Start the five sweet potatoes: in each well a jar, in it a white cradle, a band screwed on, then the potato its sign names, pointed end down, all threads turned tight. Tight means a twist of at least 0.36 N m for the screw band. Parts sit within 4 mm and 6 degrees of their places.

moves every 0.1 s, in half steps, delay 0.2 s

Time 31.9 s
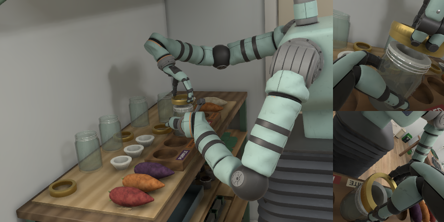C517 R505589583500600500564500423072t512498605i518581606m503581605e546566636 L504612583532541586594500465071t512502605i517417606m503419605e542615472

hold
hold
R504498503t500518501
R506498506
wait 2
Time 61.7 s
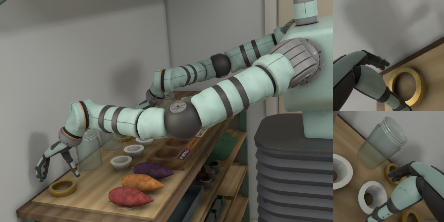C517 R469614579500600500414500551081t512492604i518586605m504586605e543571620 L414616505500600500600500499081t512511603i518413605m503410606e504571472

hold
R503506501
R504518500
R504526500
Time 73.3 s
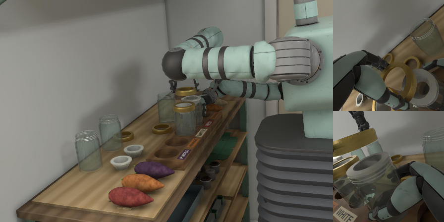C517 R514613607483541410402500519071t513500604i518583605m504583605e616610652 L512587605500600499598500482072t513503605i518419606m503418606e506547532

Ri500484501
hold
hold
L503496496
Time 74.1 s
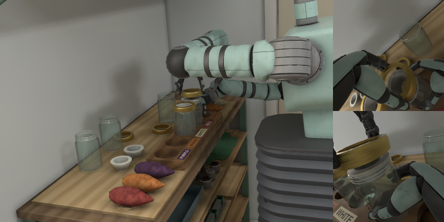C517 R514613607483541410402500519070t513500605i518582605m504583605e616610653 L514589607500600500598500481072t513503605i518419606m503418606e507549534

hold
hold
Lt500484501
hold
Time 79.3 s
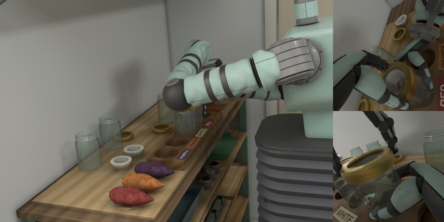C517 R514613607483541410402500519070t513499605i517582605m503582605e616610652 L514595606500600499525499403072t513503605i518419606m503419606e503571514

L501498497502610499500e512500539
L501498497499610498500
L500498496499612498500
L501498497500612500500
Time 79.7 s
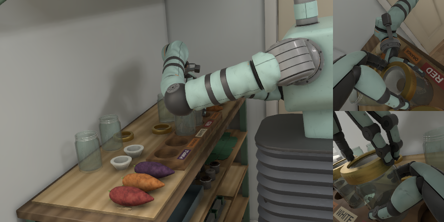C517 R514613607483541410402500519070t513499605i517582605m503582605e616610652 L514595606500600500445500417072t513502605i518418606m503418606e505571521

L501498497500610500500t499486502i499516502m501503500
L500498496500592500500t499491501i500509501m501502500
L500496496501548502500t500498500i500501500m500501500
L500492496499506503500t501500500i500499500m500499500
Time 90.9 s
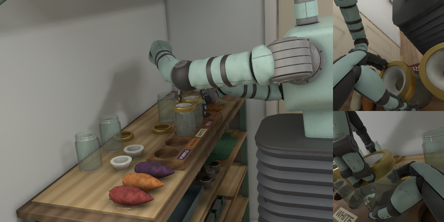C517 R514613607481540410402500521069t513500604i517581605m504582606e617610652 L513596606501600500402501482070t511501605i518419605m503419605e510560536

hold
hold
hold
hold
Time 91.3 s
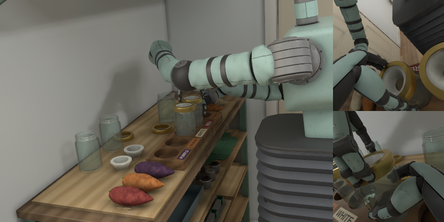C517 R514613607481540410402501521069t513500604i517581605m504582606e617610652 L513596606501600500402501482070t511501605i518419605m503419605e509560536

hold
hold
hold
hold
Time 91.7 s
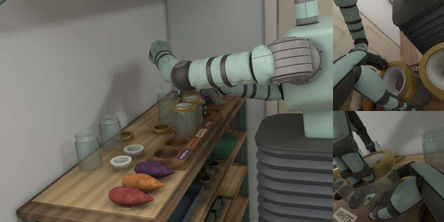C517 R514613607481540410402501521069t513500604i517581605m504582606e617610652 L513596606500600500402500482070t511501605i518419605m503419605e509560536

hold
hold
hold
hold
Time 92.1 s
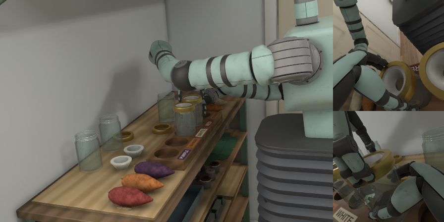C517 R514613607481540410402501521069t513500604i517581605m504582606e617610652 L513596606500600500402500482070t511501605i519419605m503419605e509560536

Lt493469497m502513499
hold
hold
hold
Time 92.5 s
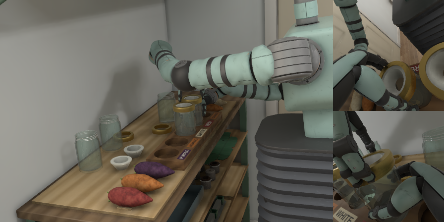C517 R514613607481540410402501521069t513500604i517581605m504582606e617610652 L513596606500600500402500482070t511501605i519419605m503419605e509560536

hold
hold
hold
hold
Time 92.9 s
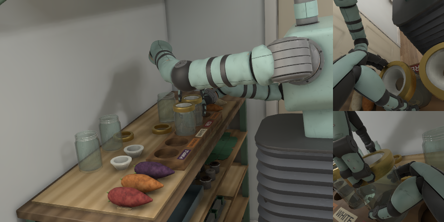C517 R514613607481540410402501521069t513500604i517581605m504582606e617610652 L513596606500600500402500482070t511501604i519419606m503419605e510560536

Lt494469497
hold
hold
hold
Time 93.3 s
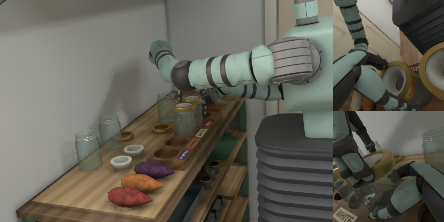C517 R514613607481540410402501521069t513500604i517581605m504582606e617610652 L513596606500600500402500482070t511501604i519419606m504420605e510560536

hold
hold
hold
hold
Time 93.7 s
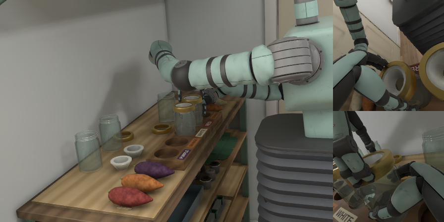C517 R514613607481540410402501521069t513500604i517581605m504582606e617610652 L513596606500600500402500482070t511501604i519419606m504420605e510560536

hold
hold
Lt495469498i499523501
hold
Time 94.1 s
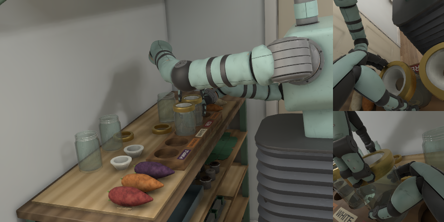C517 R514613607481540410402501521069t513500604i517581605m504582606e617610652 L513596606500600500402500482070t511501604i519419606m504420605e510560536

Rt494520499i502486502m500494500
hold
hold
hold
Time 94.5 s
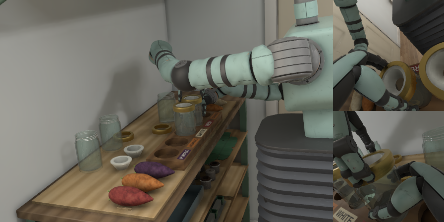C517 R514613607482540410402501520069t513500604i518581605m504582606e617610652 L513596606500600500402500482070t511502604i518419606m503420605e510560536

hold
R501496497t495518499i501487501 L501498497501490502500t497472499i500520501m501511500
Rt498508500i501494501m500497500 L501498497501478502500t497487500i500509501m501505500
R502496499t501500500i500501500m500500501 L500496496500480500500t501500500i499500500m500499500
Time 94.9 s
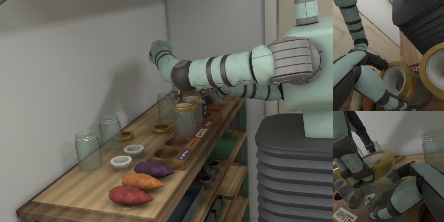C517 R514613607482540410402501520069t512500604i518581605m504582605e616610652 L514596607500600500402500481070t511502604i518419606m504420605e509560535

R503494501t501499500m500501500 L500492496500486500500t501501500i499499500
R505488513t500498500i500501500m500501500 L503480496500492500500t502502500i499499500m500499500
R508482527t500498500i500501500m500502499 L501468497500496500500t501499500i500501500m500501500
R511478542t500496500i500503500m500504500 L499466503500490500500t501500500i500499500m500499500
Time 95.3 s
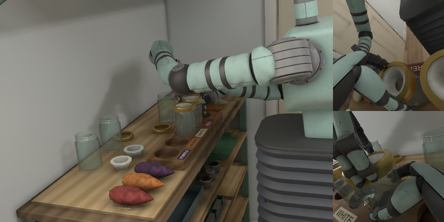C517 R514612608483541410402501519073t513498604i518584605m504583606e616609654 L513596606500600500405500468074t510504604i518416605m504417605e507561532

R511472549t501492499i500505499m500505500 L495472507500480500500t501504500i500497500m500496500
R508460544509498500500m500504500 L488478516500470500500
R503448539519496497500t500498500i500499500m499500500 L480482522500466500500t501503500
R501444552527496495500m500498500 L478486526502464499500t501501500
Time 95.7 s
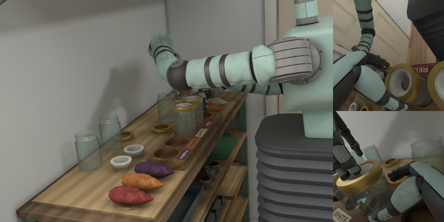C517 R516607618483541411402500519081t513492604i518588605m504588606e618603660 L512589608500600500409500457079t511506604i518414605m504415605e506558531

R501448570531496495500i500499501m500498500 L479490529502464499500
R500458584534494495500e484438543 L479492529501464502500
R496468593534494495500 L479492529501462502500
R495478596534494495500 L477494528501462502500
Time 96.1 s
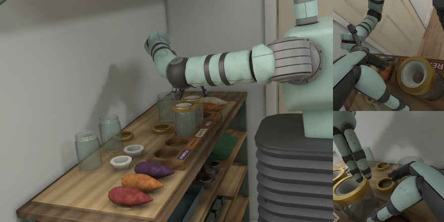C517 R516597631488560421401500516081t513492604i518587605m504587605e616589671 L507587615500600500424500434081t512508604i518414605m504414605e507556533

R495484596537494496500 L477494528501464502500
R495488596537496496500 L479494528503464501500
R495488596537496496500 L479496528503464501500
R495488596538494498500 L479498528500464500500
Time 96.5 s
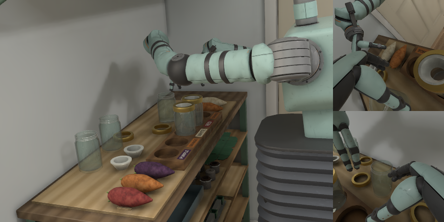C517 R515594654493578438401500511081t513492604i518587605m504587605e612577676 L502587622500600499446499416081t512508604i518414605m504414605e508554535

R495490596538494498500 L479498529500464500500
R493500592535496497500 L479498529501462502500
R495512587535496497500 L479500528501462502500
R496530573533496498500 L479500528501464502500
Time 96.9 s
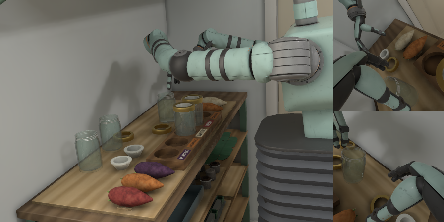C517 R514593677497592461400500507081t513492604i518587605m504587605e607571678 L497587629501600499471500404081t512508604i518414605m504414605e510552539

R496548556531496499500 L479504528501464502500
R498564538531496499500 L481508524501466502500
R500570521531496499500e497540486 L484510520501468502500
R501560506525498500500 L491512512501474502500
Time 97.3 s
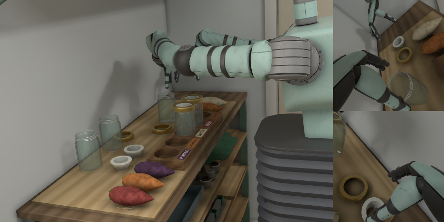C517 R513601693500599484400500503081t513492604i518587605m504587605e604573677 L491588636500600499499499400081t512508604i518414605m504413605e514550545

R501542497516498500500 L497510504501484502500
R500520496 L501504497
R500502496503500501500 L503498496502498499500
hold
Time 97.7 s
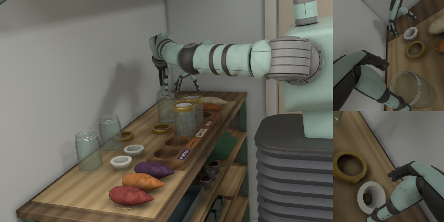C517 R513614696500600499400500501081t513492604i518587605m504587605e605579675 L489591639500600500515500401081t512508604i518414605m504413605e516550547

hold
hold
hold
L502498492
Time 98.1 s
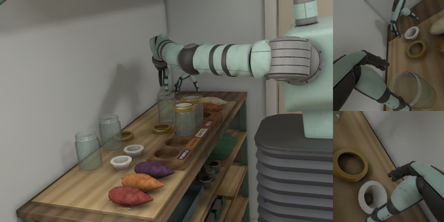C517 R512614696500600500400500501081t513492604i518587605m504587605e605579675 L489591639500600500516500401081t512508604i518414605m504413605e516550547

L501498490
L501496490
hold
hold
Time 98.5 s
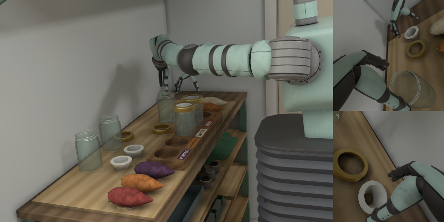C517 R512614696500600499400500501081t513492604i518587605m504587605e605579675 L489591639500600500516500401081t512508604i518414605m504413605e515550546

hold
hold
hold
hold
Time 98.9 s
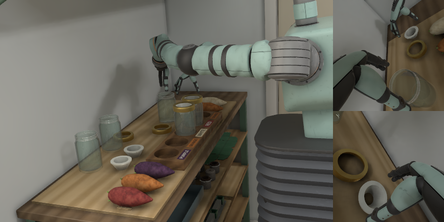C517 R512614696500600499400500501081t513492604i518587605m504587605e605579675 L489591638500600500516500401081t512508604i518414605m504413605e515550545

hold
hold
hold
L503508496
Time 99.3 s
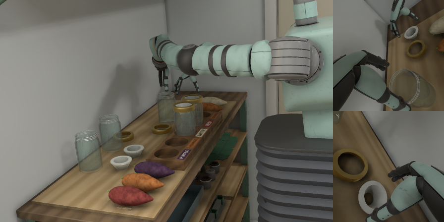C517 R512614696500600499400500501081t513492604i518587605m504587605e605579675 L489591638500600500516500401081t512508604i518414605m504413605e515550545

L501522497
L501532497
L503534496t500496500i500501500m500503500
L502524495t500490500i500507500m500509500
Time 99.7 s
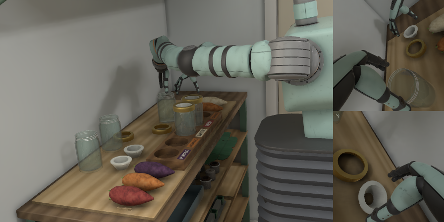C517 R512614696500600499400500501081t513492604i518587605m504587605e605579675 L489595639501600500516500401081t512508604i518414605m504413605e516553546

L503512494t500487500i500511500m500512500
L504504495t500495500i500511500m500511500
L503498496t501500500i500504500m500505500
Lt501493500i500501500m499500500
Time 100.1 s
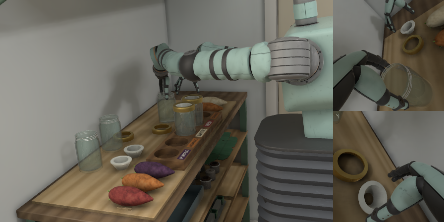C517 R512614696500600499400500501081t513492604i518587605m504587605e605579675 L489600638500600500516500401064t512499604i518422605m504423605e516555546

Lt501483500i500505500m500501500
Lt501475499i499511501m500504500
L503494496t500476499i499513501m500507500
L503480496t500477498i499516500m500509499
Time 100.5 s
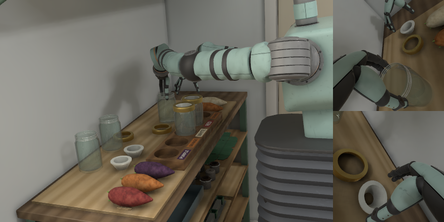C517 R512614696500600499400500501081t513492604i518587605m504587605e605579675 L489600639500600500516500401062t513497604i518423605m503423605e516555546

L504464495
L511456492
R503496496 L523454488m501509499e486474487
L545456482
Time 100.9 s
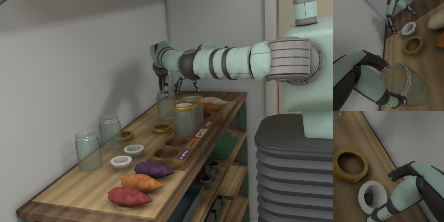C517 R512614696500600499400500501081t513492604i518587605m504587605e605579675 L489596639500600500516500401061t512496605i518423606m503424605e515552545

L567462477
L586472470
L597478466
L595488469
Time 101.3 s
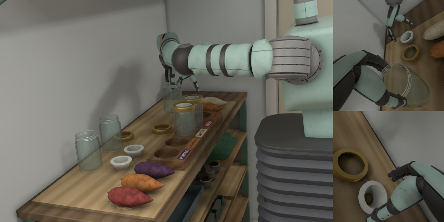C517 R512614696500600499400500501081t513492604i518587605m504587605e605579675 L500588635500600500516500401061t512497604i518423606m503424605e509547537

L582496474
L558508480
L535514488
L517510493
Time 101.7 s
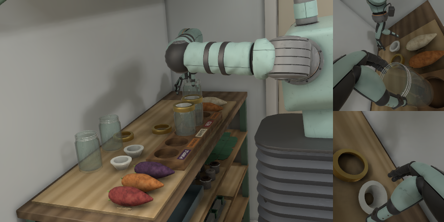C517 R513614696500600499400500501081t513492604i518587605m504587605e605579675 L519587629500600501516501401061t512497604i518423606m503424605e506545533

hold
hold
hold
hold
